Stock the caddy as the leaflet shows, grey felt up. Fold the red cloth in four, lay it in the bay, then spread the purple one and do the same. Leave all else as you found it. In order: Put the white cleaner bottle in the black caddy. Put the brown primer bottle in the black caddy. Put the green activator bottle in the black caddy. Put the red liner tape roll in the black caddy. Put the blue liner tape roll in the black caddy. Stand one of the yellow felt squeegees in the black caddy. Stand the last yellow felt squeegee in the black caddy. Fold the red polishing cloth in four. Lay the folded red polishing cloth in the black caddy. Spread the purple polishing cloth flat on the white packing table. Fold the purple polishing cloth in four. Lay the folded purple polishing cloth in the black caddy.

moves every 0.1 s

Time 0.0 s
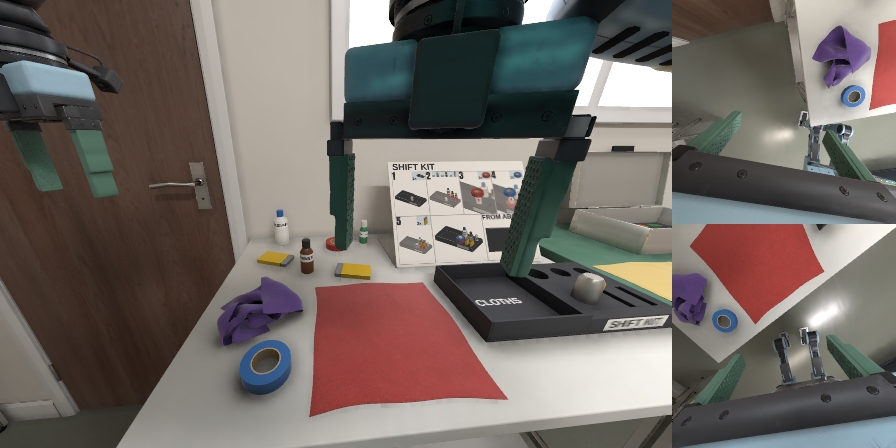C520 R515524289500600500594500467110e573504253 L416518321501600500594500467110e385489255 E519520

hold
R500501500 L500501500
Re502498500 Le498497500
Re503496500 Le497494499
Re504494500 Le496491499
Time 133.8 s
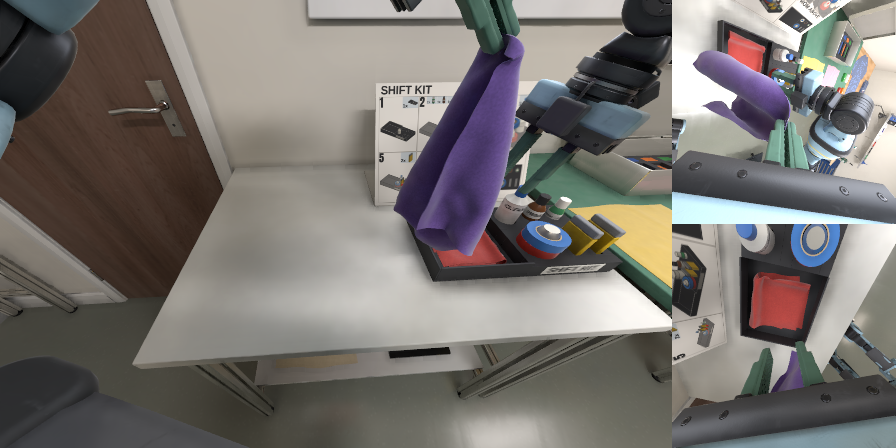C543 R571553327480598505546513412032e610523257 L539507318570571504571429504003e433503300 E514543

hold
hold
hold
hold
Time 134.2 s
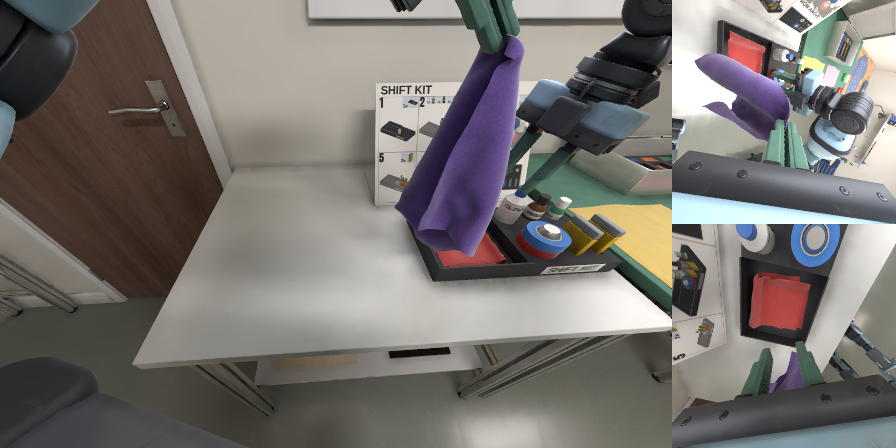C543 R571553327480598505546513412032e610523257 L539507318570571504571429504003e433503300 E514543

hold
hold
hold
hold
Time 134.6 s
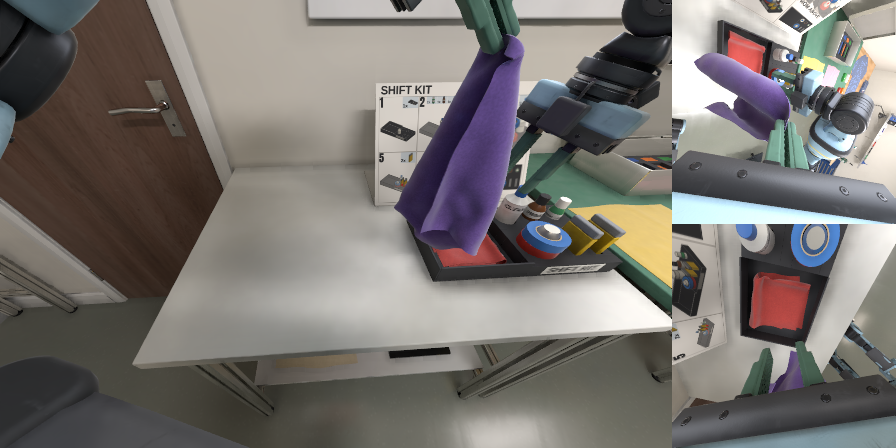C543 R571553327480598505546513412032e610523257 L539507318570571504571429504003e433503300 E514543

hold
hold
hold
hold
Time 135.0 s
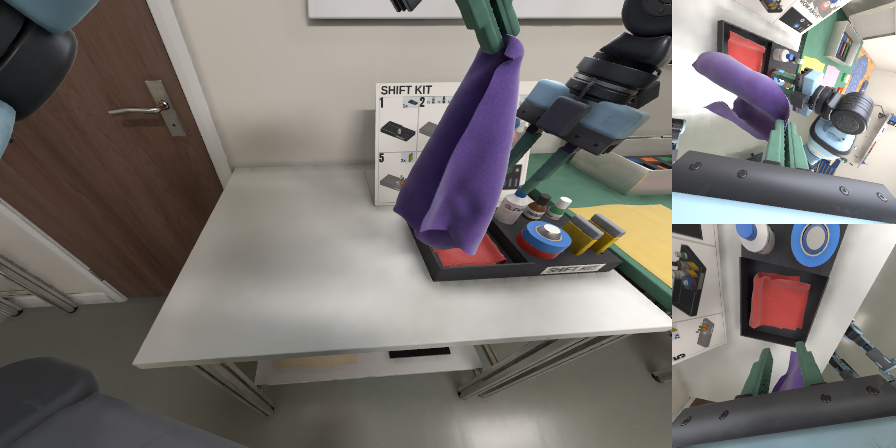C543 R571553327480598505546513412032e610523257 L539507318570571504571429504003e433503300 E514543

hold
hold
hold
hold
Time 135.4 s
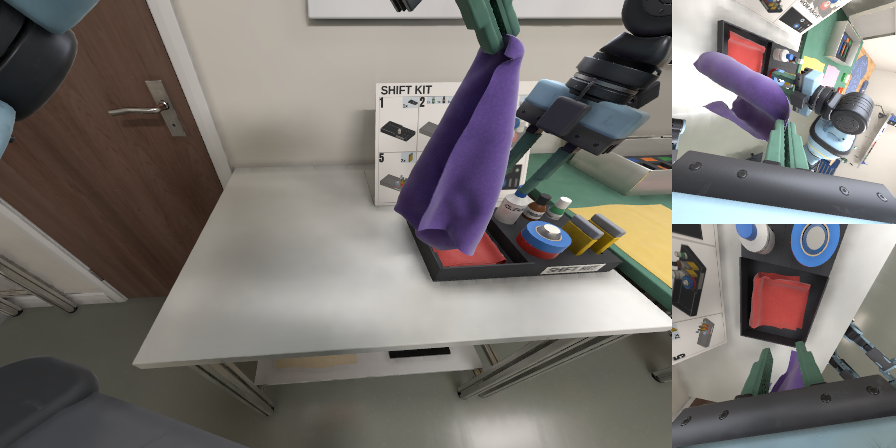C543 R571553327480598505546513412032e610523257 L539507318570571504571429504003e433503300 E514543

hold
hold
hold
hold
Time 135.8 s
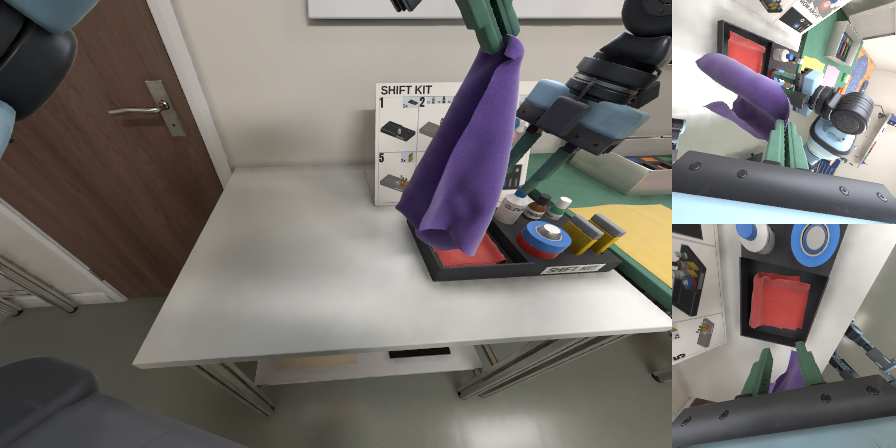C543 R571553327480598505546513412032e610523257 L539507318570571504571429504003e433503300 E514543

hold
hold
hold
hold
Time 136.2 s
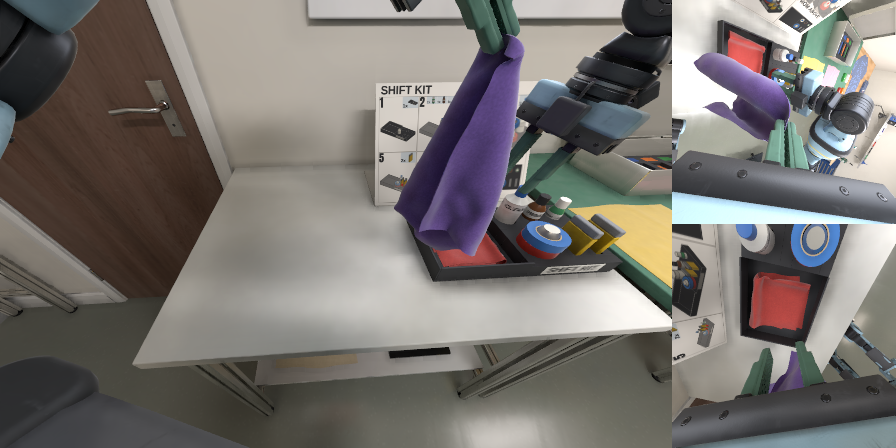C543 R571553327480598505546513412032e610523257 L539507318570571504571429504003e433503300 E514543

hold
hold
hold
hold
R499500500500501501512
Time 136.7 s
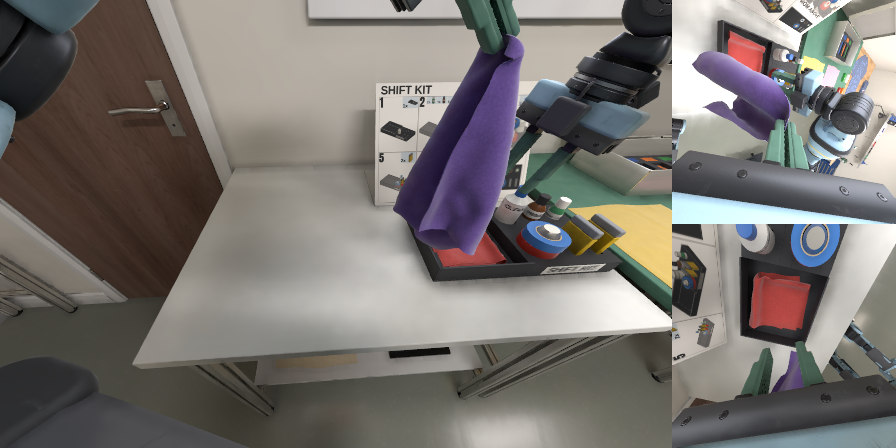C543 R571553327480598505546513412032e610523257 L539507318570571504571429504003e433503300 E514543

R495500500497504507500
R491501500493507515500
R487501500490510521500
R484500500488512525500
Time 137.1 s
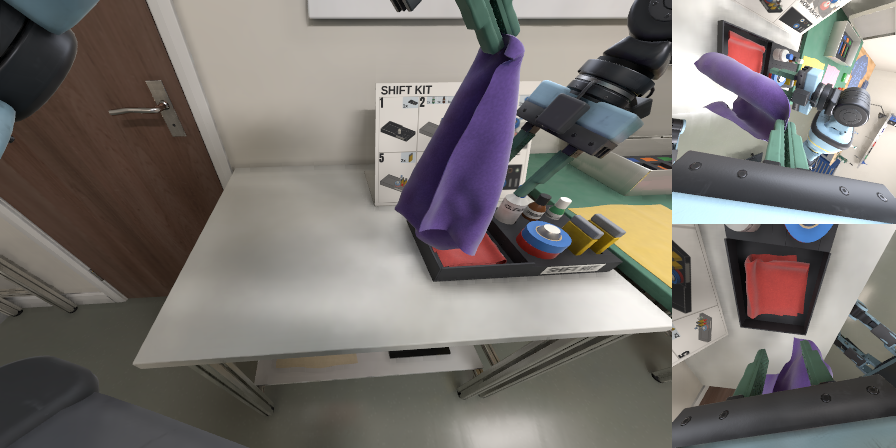C543 R567554327462592499534513407044e611527258 L539507318570571504571429504003e433503300 E514543

R483499501488513527500e505518500
R482499502488513528500
R481498503491513529500 L500500500
R480498504495513530500
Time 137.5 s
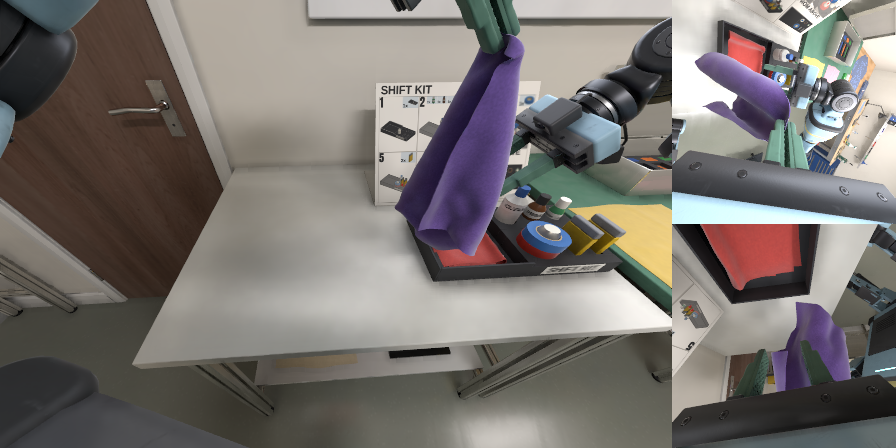C543 R560553328431573496514507401044e614536257 L539507318570571504571429504003e433503300 E514543

R480498504497513530500
R481498505496512529500
R484498504497510524500
R488498503498508518500
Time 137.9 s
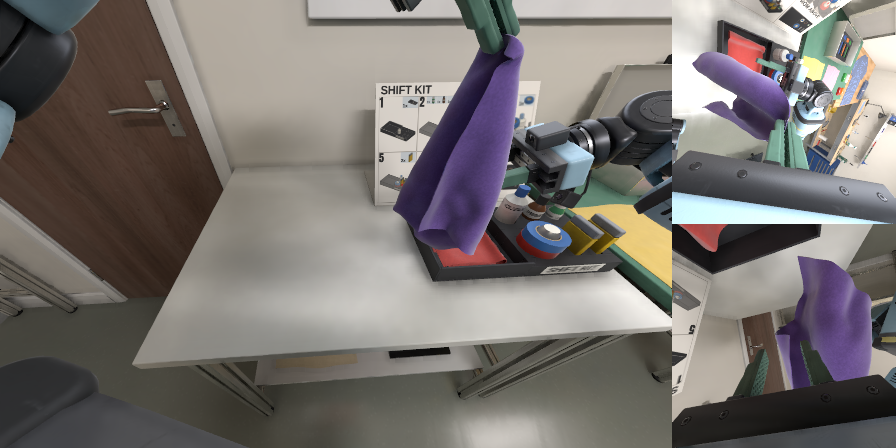C543 R551552330407535509491501400044e619551252 L539507318570571504571429504003e433503300 E514543

R494498502499505510500
hold
R500500500
hold
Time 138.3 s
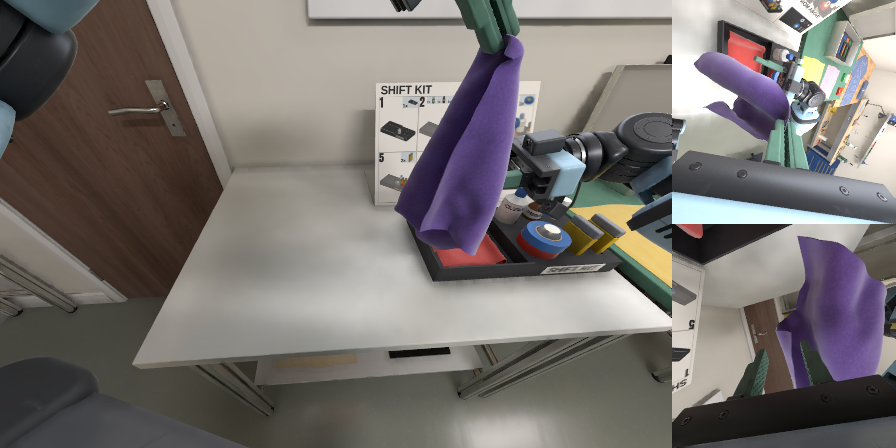C543 R549552330404526513486500401044e620554250 L539507318570571504571429504003e433503300 E514543

hold
hold
hold
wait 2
R492502499
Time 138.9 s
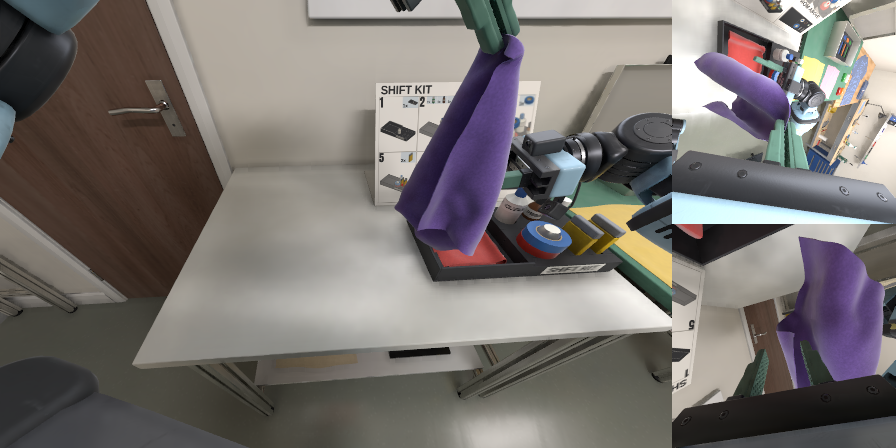C543 R549552330404526513486500401044e620554250 L539507318570571504571429504003e433503300 E514543

R484504498
R481506499
R482505501
R489503501
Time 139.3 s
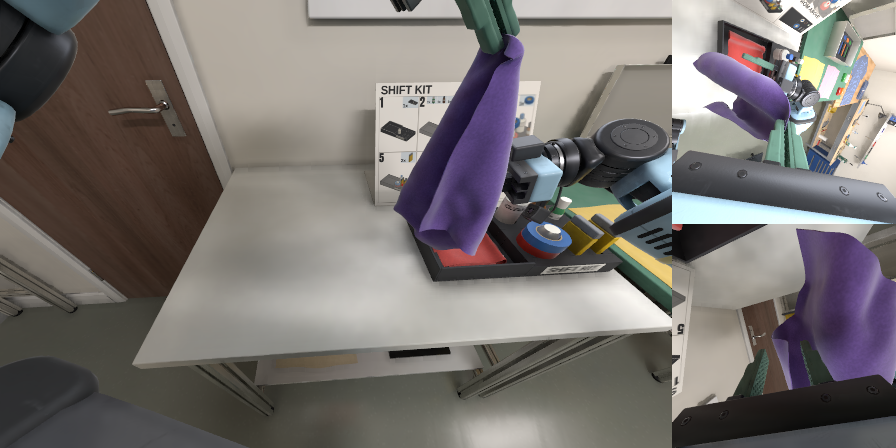C543 R542554330404526513486500401044e619556252 L539507318570571504571429504003e433503300 E514543

R496501500
hold
R500500500500500500460
R500500500500500500460
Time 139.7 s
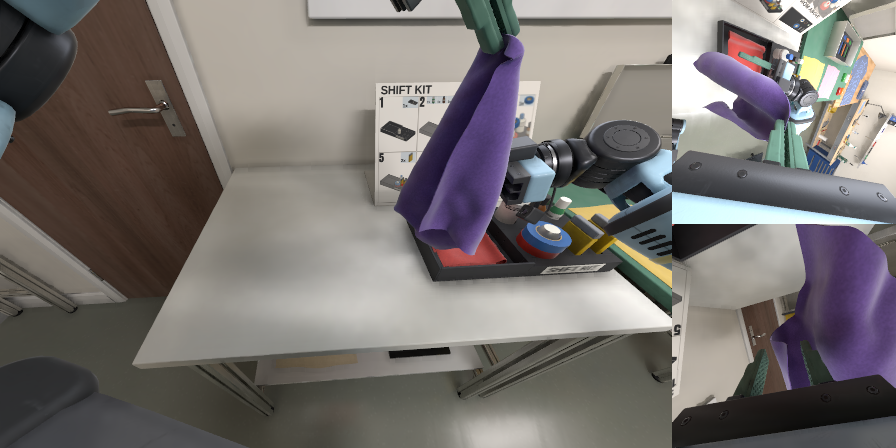C543 R541554330404526513486500401040e618556252 L539507318570571504571429504003e433503300 E514543

R500500500500500500460
hold
hold
hold
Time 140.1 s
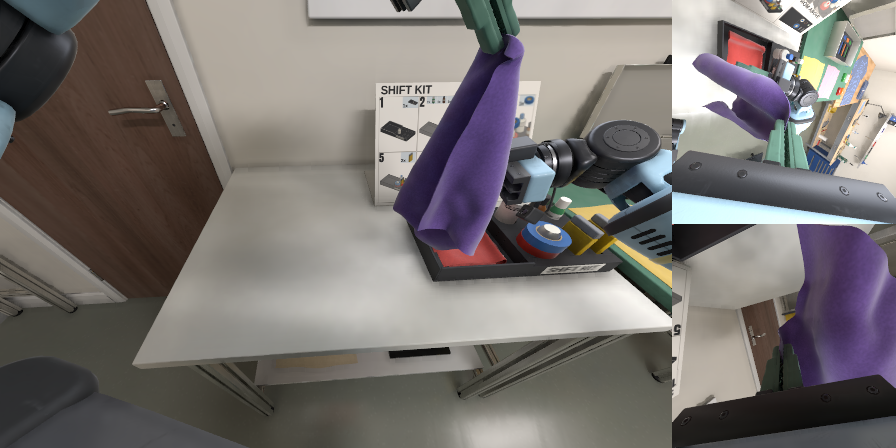C543 R541554330404526513486500401002e618556252 L539507318570571504571429504003e433503300 E514543

hold
hold
hold
hold
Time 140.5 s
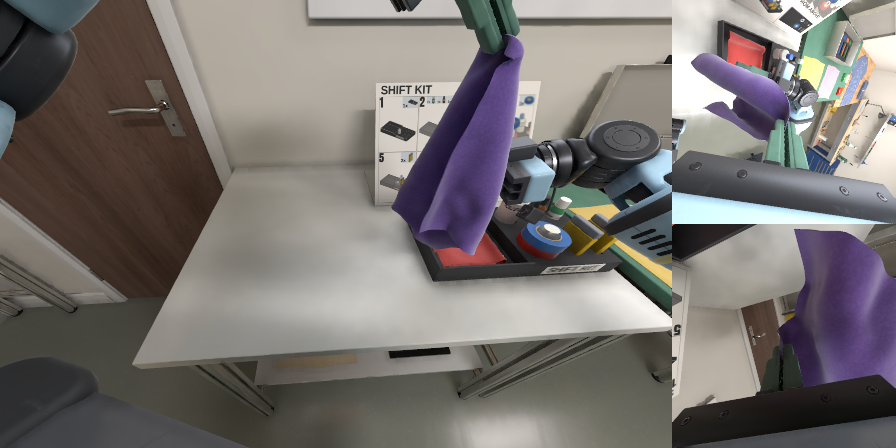C543 R541554330404526513486500401002e618556252 L539507318570571504571429504003e433503300 E514543

hold
hold
R498495490500499496500 L488503493504506502500
R497490480499499492500 L476505485509514505500
R495485471499499488500 L465507478513520507500
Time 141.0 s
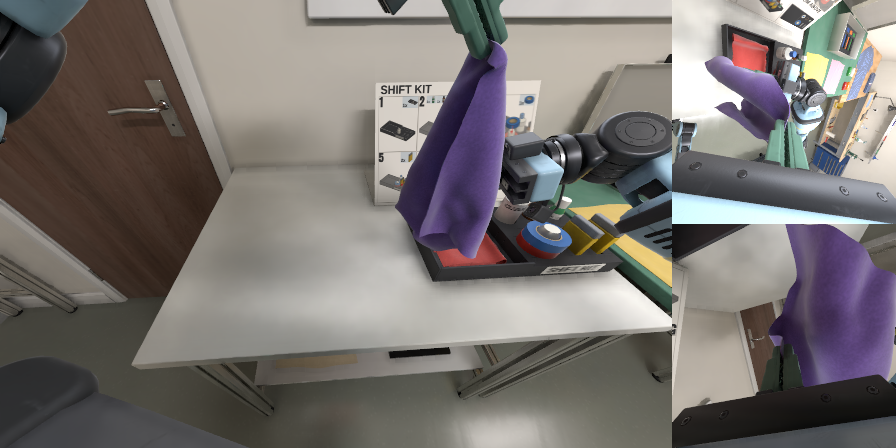C543 R540552326406532512487500401002e620553250 L534508315568573502573432492003e429503300 E514543

R494483466498499486500 L459509475515523508500e470503498
R495481464498499486500 L456510475516524508500
R495482464498498486500e508469488 L456510474516525509500
R494483464498498485500 L457511474516525509500
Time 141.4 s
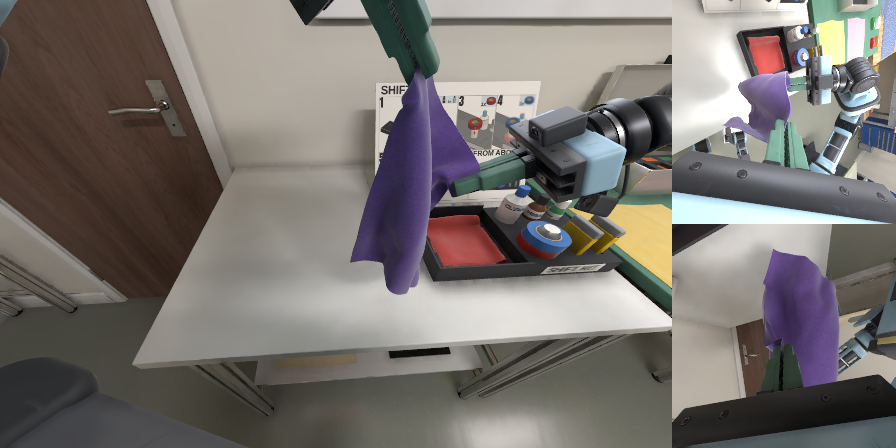C543 R539545313413548510488500401002e625541245 L519512305561579498571444457003e416505299 E514543

R493483464498498485500 L457512474516525509500
R490484463498498484500 L458514474517525504500
R488485462499498484500 L459515473518526498500
R486486461499498484500 L459517472519527495500e455524490
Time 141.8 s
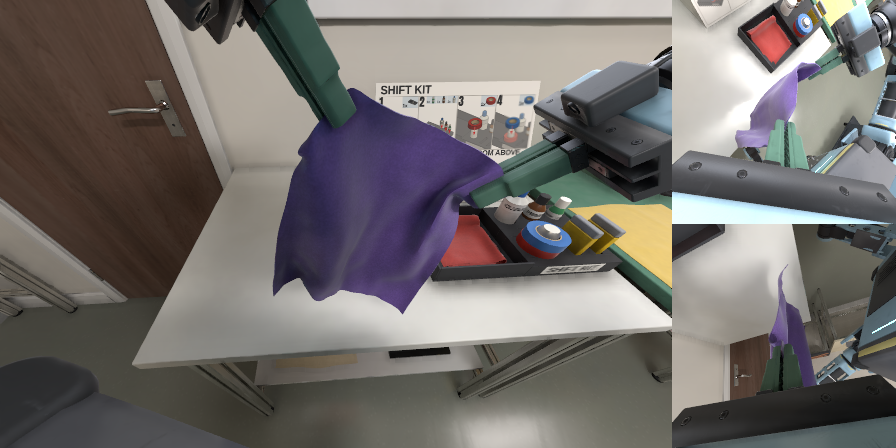C543 R534537295428569507491500400002e625529242 L498518293555584498548467419003e402511297 E514543

R485487461499499484500 L460519471519528494500e454526486
R485487462498499484500 L462519471518528494500e456528483
R486488463498498484500 L463518472517526494500
R489491470499498487500 L470515477514521495500
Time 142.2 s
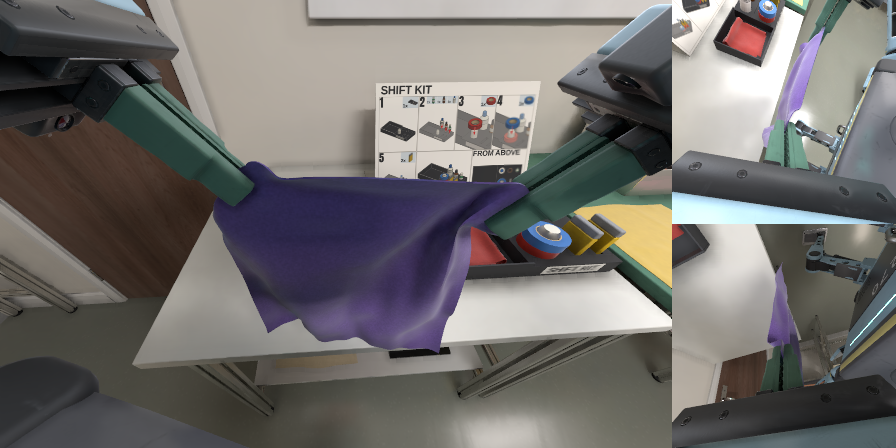C543 R528531279446584504493500400002e619515243 L482526280562579498509490401003e383523290 E514543

R492493479499499491500 L479511483510516497500
R497496489 L489506491506509499500
R500498496
hold
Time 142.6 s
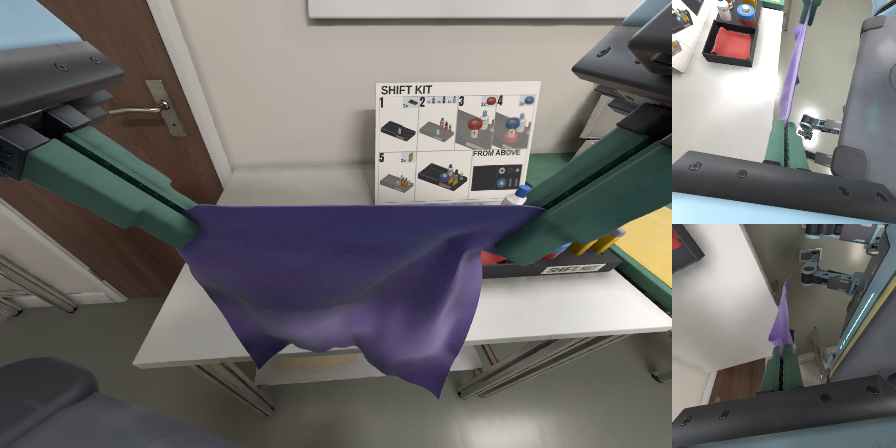C543 R525529273453588503493499400002e616510243 L476529276564577497494501400003e376528286 E514543

hold
R501500501
hold
hold
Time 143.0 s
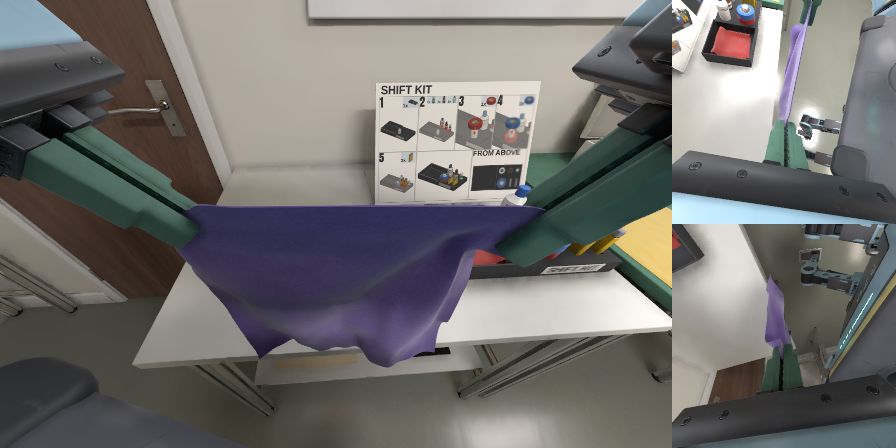C543 R525529273453588503494499400002e616510243 L476529276564577497494501400003e376528286 E514543

hold
hold
hold
hold
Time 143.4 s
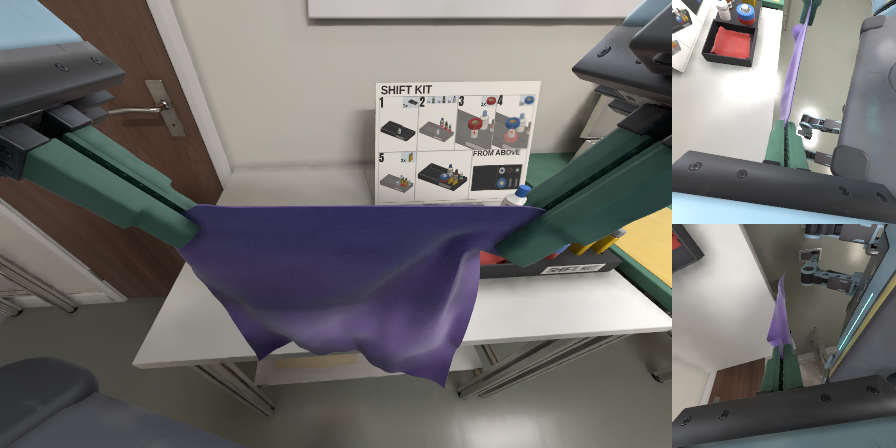C543 R525529273453588502494499400002e616510243 L476529276564577497494501400003e376528286 E514543

hold
hold
hold
hold
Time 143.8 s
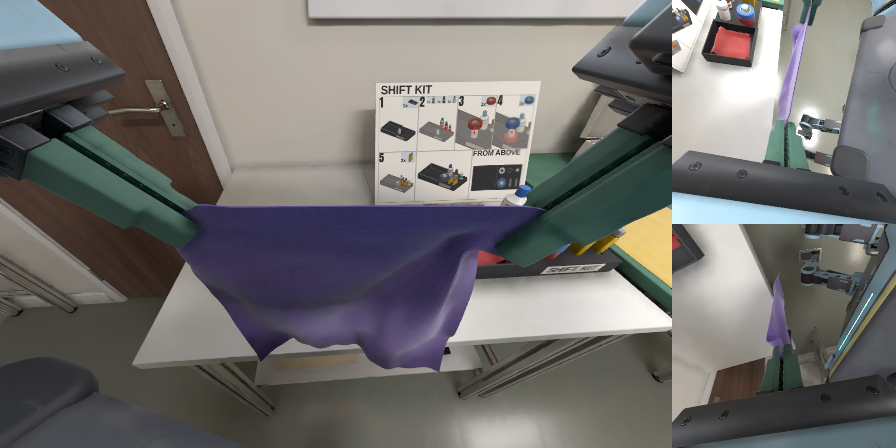C543 R525529273453588502494499400002e616510243 L476529276564577497494501400003e376528286 E514543

hold
hold
hold
hold
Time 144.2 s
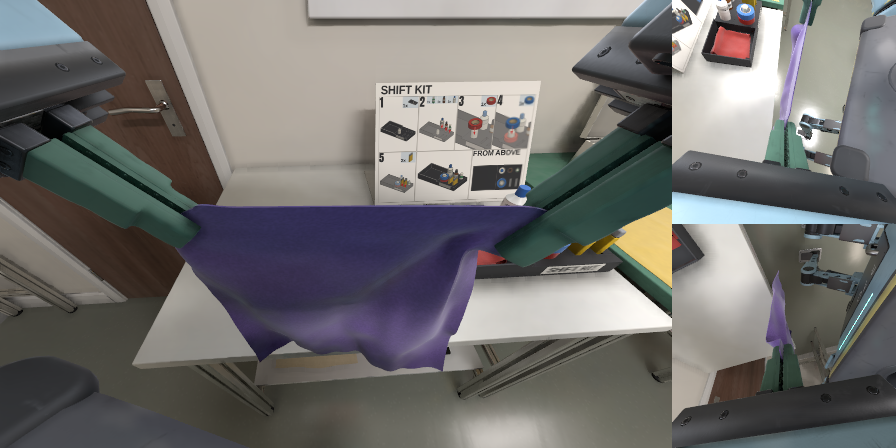C543 R525529273453588502494499400002e616510243 L476529276564577497494501400003e376528286 E514543

hold
hold
hold
hold
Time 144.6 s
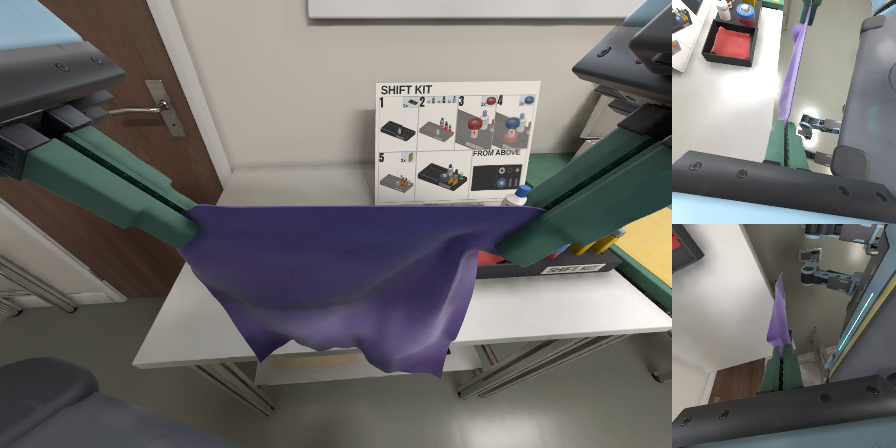C543 R525529273453588502494499400002e616510243 L476529276564577497494501400003e376528286 E514543

hold
hold
hold
hold
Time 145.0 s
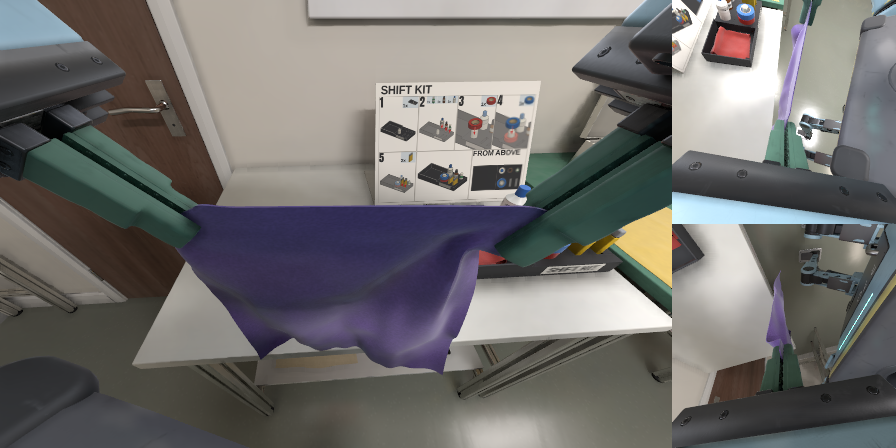C543 R525529273453588502494499400002e616510243 L476529276564577497494501400003e376528286 E514543

hold
hold
hold
hold
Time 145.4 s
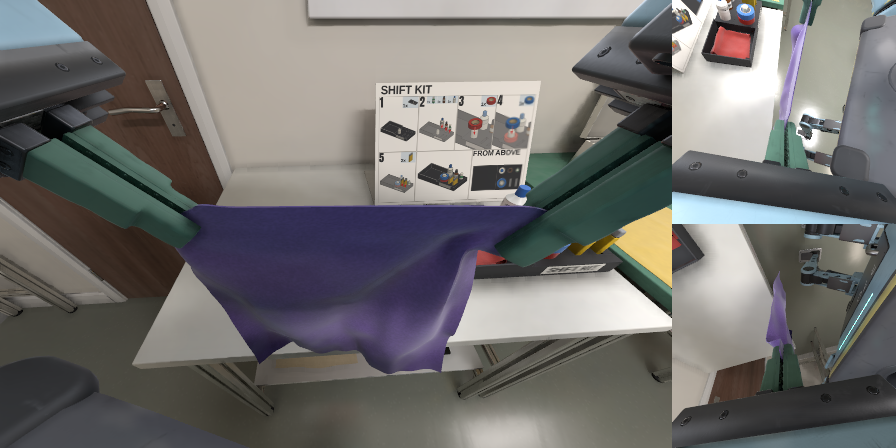C543 R525529273453588502494499400002e616510243 L476529276564577497494501400003e376528286 E514543

hold
hold
hold
hold
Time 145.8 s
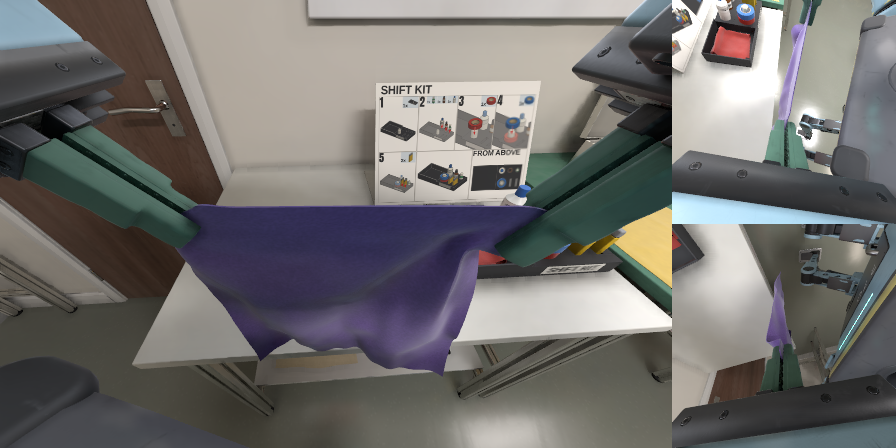C543 R525529273453588502494499400002e616510243 L476529276564577497494501400003e376528286 E514543

hold
R501511497e504502496 L499512497
R501523494 L499524493
R501532494 L499532494
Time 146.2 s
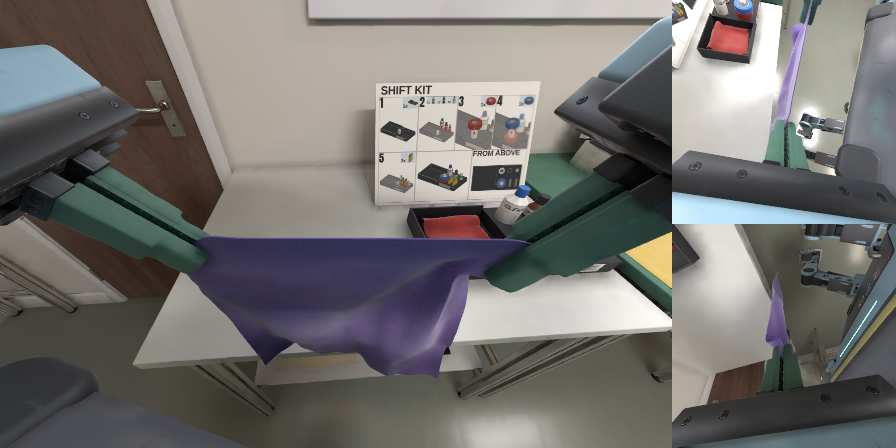C543 R525536271453588503494500400002e618511242 L476535274564577497494501400003e374530284 E514543

R501535499500500500500 L499534498
R502533510 L500533510499500501500
R502529523 L501529523
R503524537500500499500 L501525537500500502500e500512502
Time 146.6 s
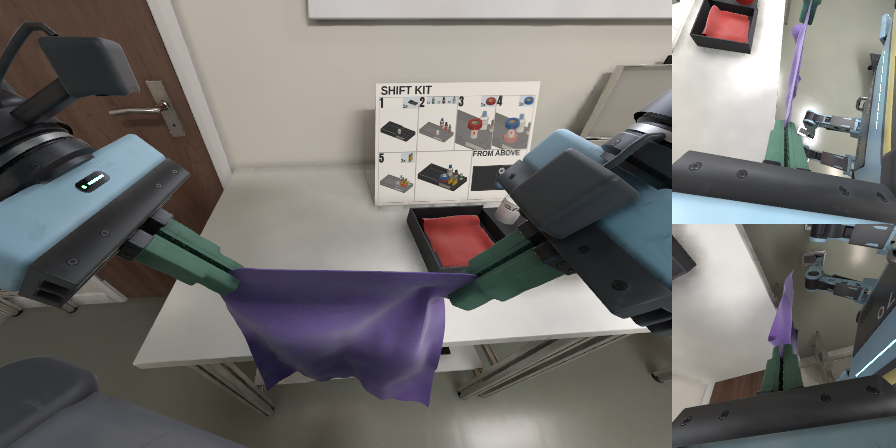C543 R525549277454589502494499400002e620518244 L476549280564577496493500400003e371537282 E514543

R504521547500500498500 L502521547500500503500e505508506
R504520552500500498500 L502519551500499504500e509509511
R504520553500500498500 L502519552500498504500e511510513
R504521552501500497500e483508521 L502521552498496505500e513509515
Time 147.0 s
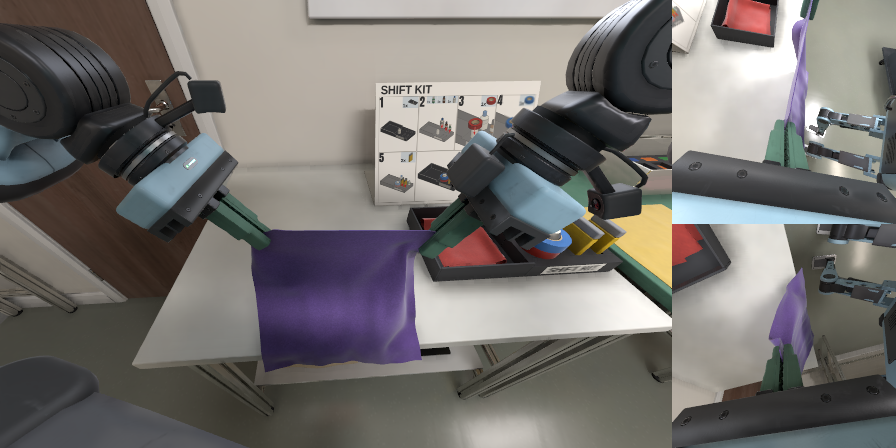C543 R527558298458591501494499400002e614522253 L477557301560580496494500400003e374541286 E514543

R504523551502500496500e480506521 L502523551497492507500
R504526550502500495500e479508521 L502526550495488508500
R504529550502500495500e476509522 L502528549494485509500
R504531548503500494500e476512521 L502530548494483510500
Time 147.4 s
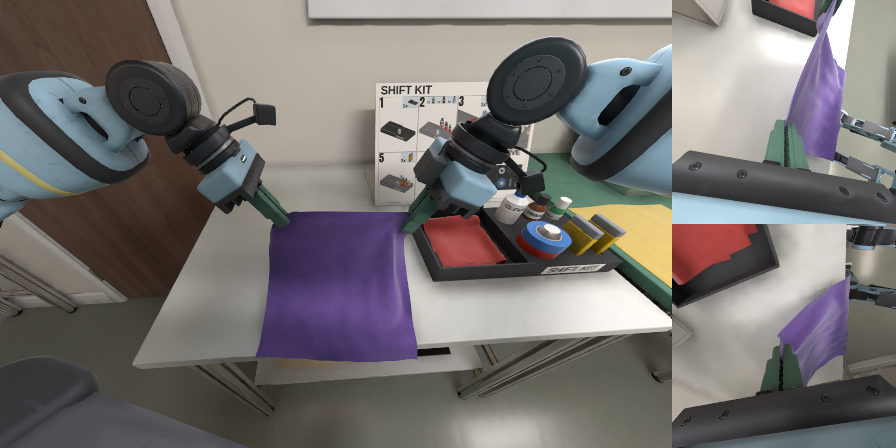C543 R528569318465593503494501400002e604525263 L478568321550586499512492401003e381544293 E514543

R505532547503501492500e473512521 L502532548495480512500
R505534545504501491500e471510520 L502533546496478514500
R505537544504501490500 L501536543496476516500
R504538541502500493500 L501536541496476518500
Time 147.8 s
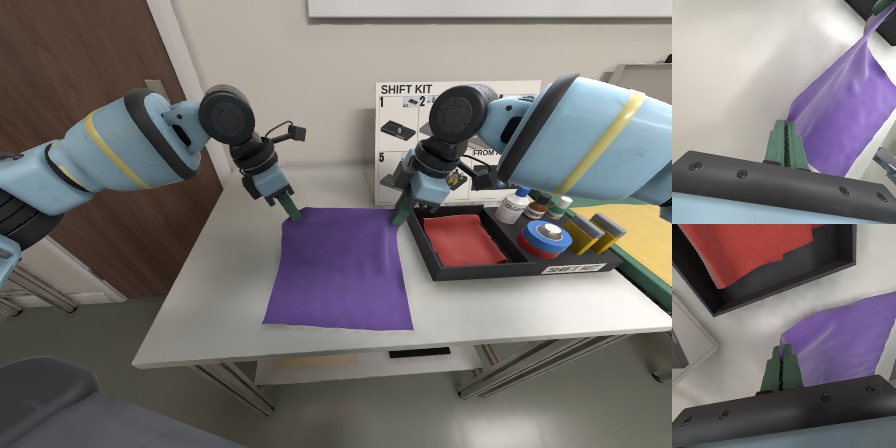C543 R530583337477597507494506400002e592530271 L479583340530595505544491411003e393545301 E514543

R504538537499500496500 L501536537495477520500
R504532530498500498500 L501530529495481518500
R503525522498500499500 L500524522496485515500
R502518515498500500500 L500520515497491512500
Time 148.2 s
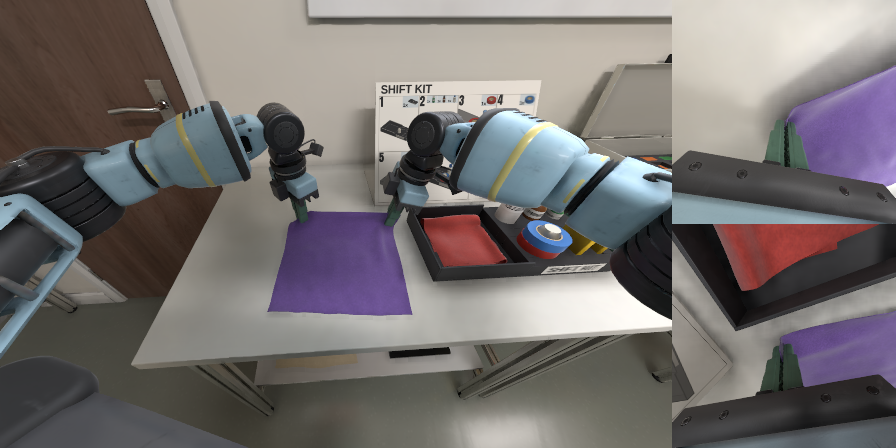C543 R530595348480598503494502400002e579538277 L479595351506600502565498424003e410546308 E514543

R502514510498500500514 L500518510497497508539
R502508506 L500511506498499504500e512499503
R501503502
L500500500
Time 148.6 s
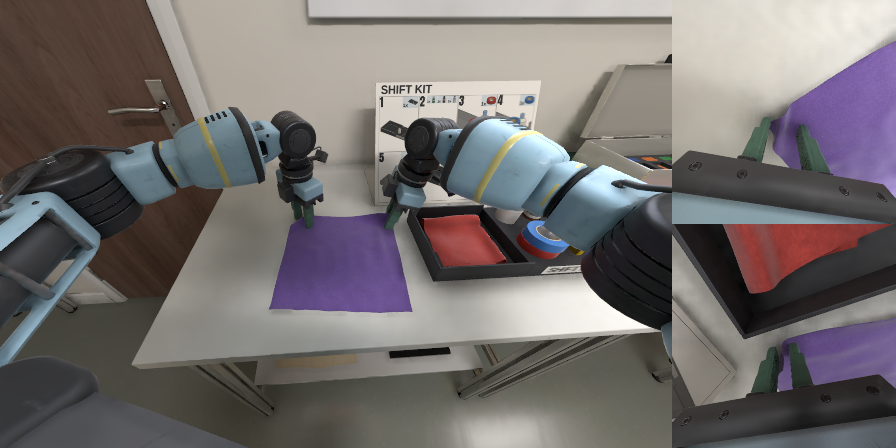C543 R531598350480598502494501400016e574541279 L479598353500600500567500425042e416546309 E514543

hold
hold
R500500503501500500500 L500499500
R501500513506500500500 L498492503502500500500
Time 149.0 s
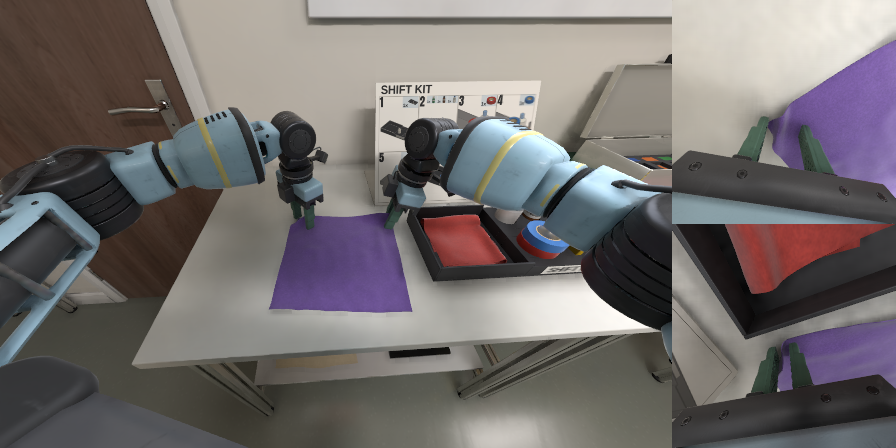C543 R531598351480598504494503400016e574541279 L479598353500600500567500425042e416546309 E514543

R501497521510500499500 L495485505504500500500
R501488518510500499500 L494482506505500500500
R500478509507500500520e505484497 L495482505505501500494
R501476497503500499500e509481496 L497481500503502500500
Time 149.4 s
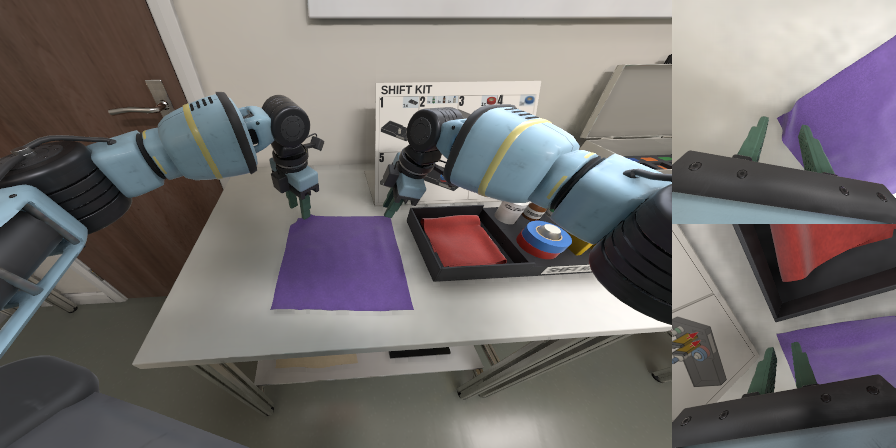C543 R532593357480597515494514401021e574538278 L477592356500600507566505425042e413543309 E514543

R500480485499500497500 L499482493501505500500
R499490466495501494500 L500489481499516500500
R500497448492501491500 L500497469497526501500
R500501440491501489500e523484489 L499501460497532501500
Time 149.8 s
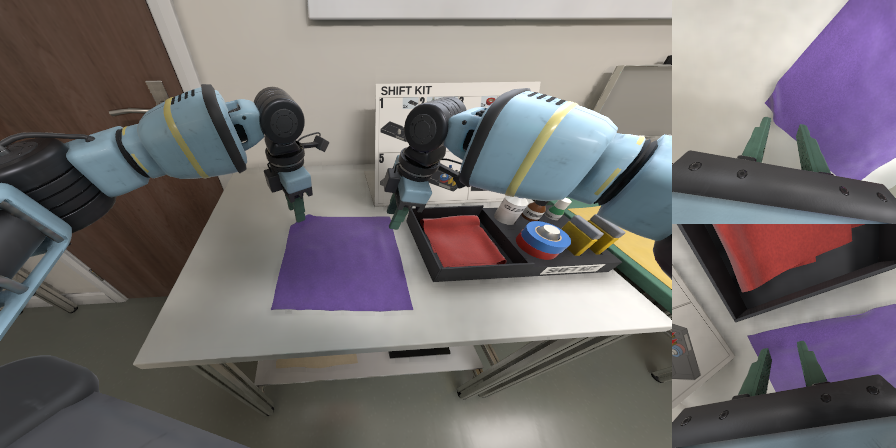C543 R531588344489599510494509401036e582532275 L477587348501600506548504412036e409541307 E514543

R500503443491501490500e516484491 L500502459497533501500
R500508457493501493500 L499502461497532502500
R500510475495500496500 L499502466497529502500
R500509489497500498500 L499507476497519502500
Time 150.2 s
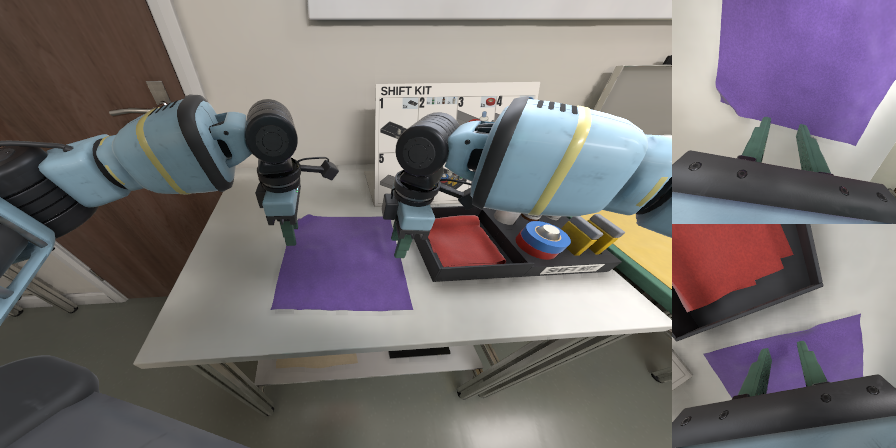C543 R531591325499600501494501400036e588528273 L477588331501600502503502400036e404542306 E514543

L499511488498509501500
L500509495
L500503499500501500500
hold
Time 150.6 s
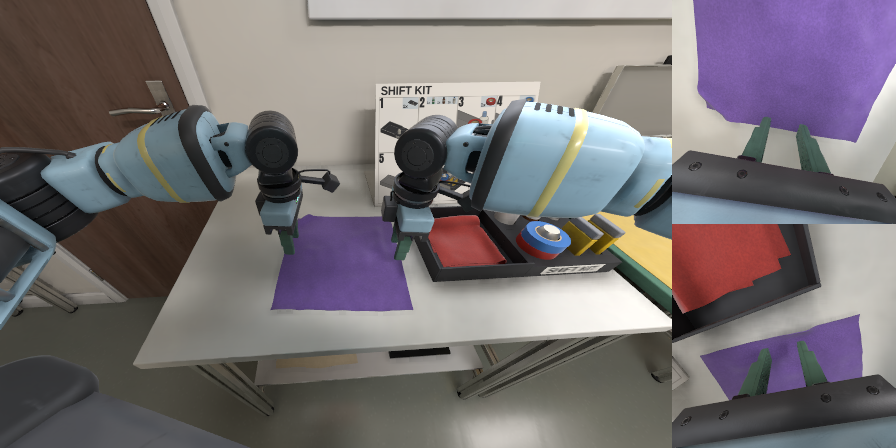C543 R531592325500600500494500400036e588528273 L477591328500600500494500400036e403544305 E514543

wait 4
L500500501
hold
hold
hold
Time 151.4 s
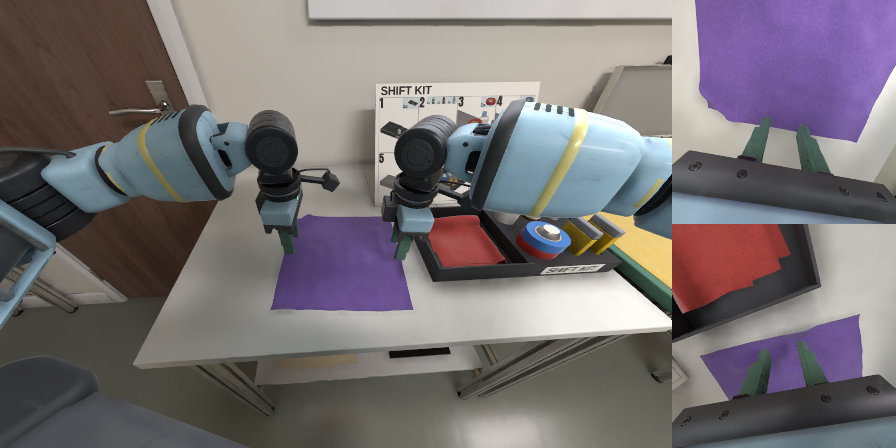C543 R531592325500600500494500400036e588528273 L476591328500600500494500400036e403544305 E514543

R498507503500498500500 L499507499500499500500e497500499
R496514506500497500500 L498514498500497500500
R496517506500497500500 L498516498500497500500
R496514505 L499514498500498500500
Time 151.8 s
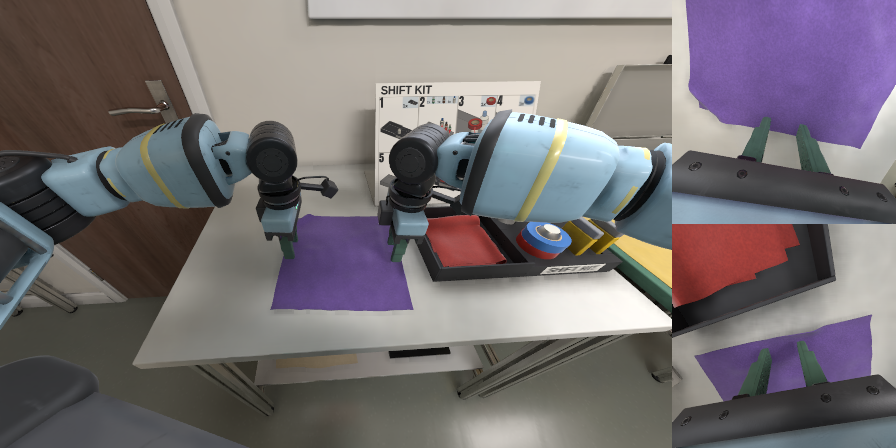C543 R530596326500600499497499400036e586531274 L476595328500600500497500400036e402545305 E514543

R498511503500499500500 L499511499
R500509501 L500509500
R500506500 L500506500
hold
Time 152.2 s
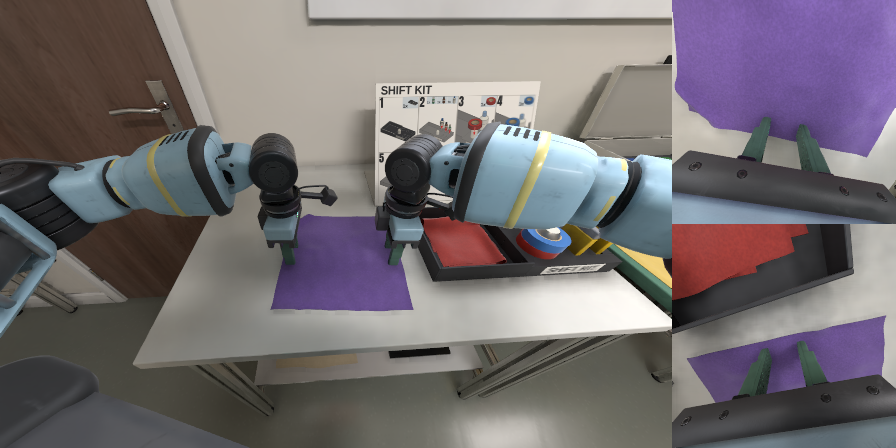C543 R529599327500600500498500400036e585533275 L476599328500600500498500400036e402547305 E514543

hold
R500503500500500500490 L500502500500500500490
R500503500500500500490 L500502500500500500490
R500503500500500500490 L500502500500500500490
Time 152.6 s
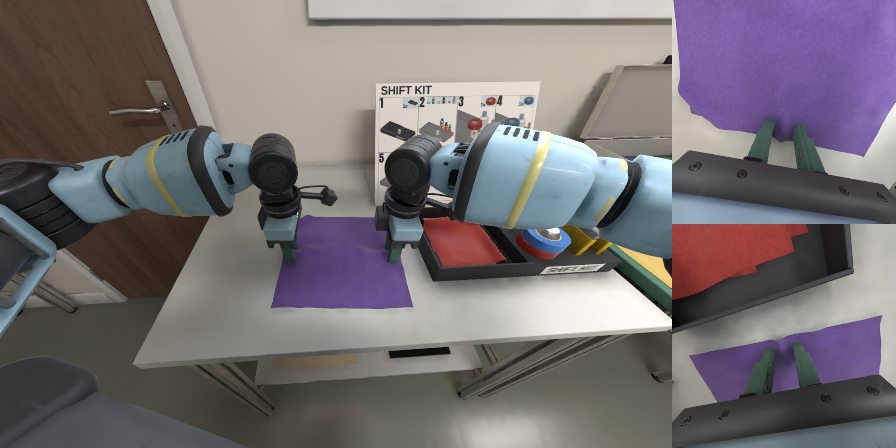C543 R529599327500600500498500400026e585533275 L476599328500600500498500400026e402547305 E514543

R500503500500500500490 L500502500500500500490
R500503500500500500490 L500502500500500500490
R500503500500500500492 L500502500500500500492
R500503500500500500495 L500502501500500500492
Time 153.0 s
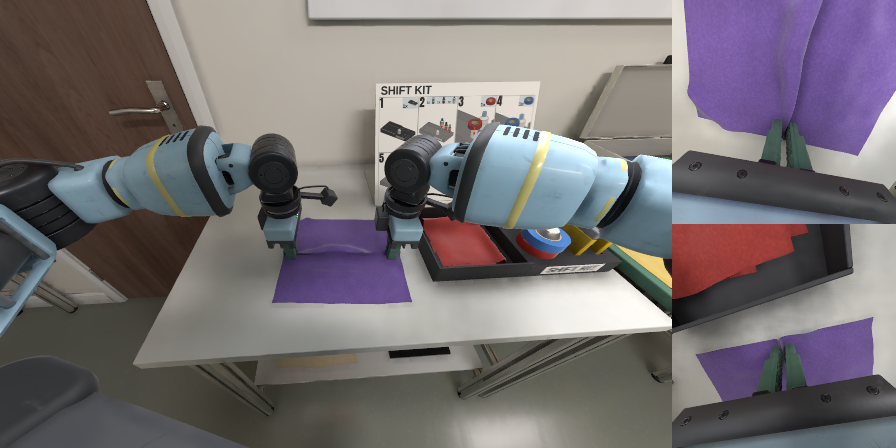C543 R529599327500600500498500400007e585533275 L476599327500600500498500400008e402547305 E514543

hold
L500502500499500500495
hold
hold
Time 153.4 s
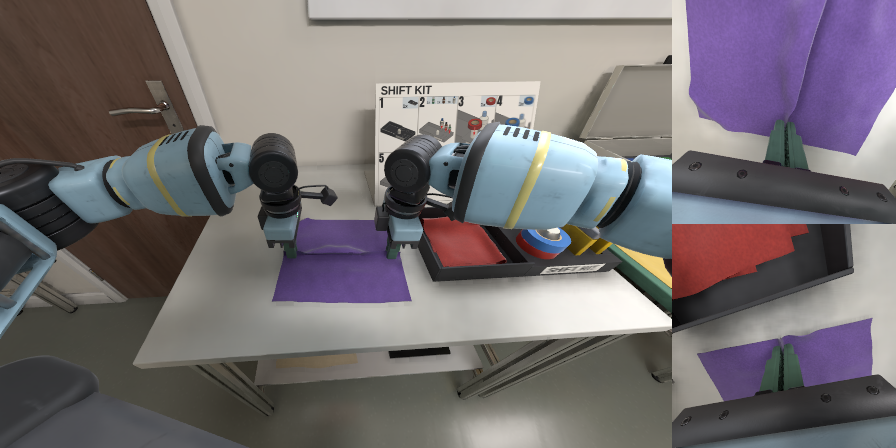C543 R529599327500600500498500400003e585533275 L476599328500600500498500400002e402547305 E514543

L499502500500500500500
hold
hold
L500502500
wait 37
R501492503 L500491503
